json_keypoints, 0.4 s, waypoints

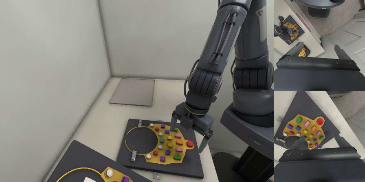R 405 -254 92, 13 0 -99, -1 100 0, 106. L 376 31 466, 0 0 -100, 0 100 0, 110. Base. Camera 722 -117 518, -50 -65 -57, -77 64 -5
{"right": {"points": [389.6, -253.5, 211.1, 405.5, -316.8, 92.3, 404.8, -190.6, 92.0]}, "left": {"points": [376.4, 30.7, 586.3, 376.2, 95.8, 466.4, 376.2, -34.2, 466.2]}, "base": [0.0, 0.0, 0.000]}

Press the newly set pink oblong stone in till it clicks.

{"right": {"points": [374.0, -245.6, 223.3, 376.7, -314.5, 105.5, 413.3, -189.8, 105.1]}, "left": {"points": [377.0, 30.9, 586.0, 376.9, 95.9, 466.1, 376.9, -34.1, 466.0]}, "base": [0.2, -0.3, 0.001]}
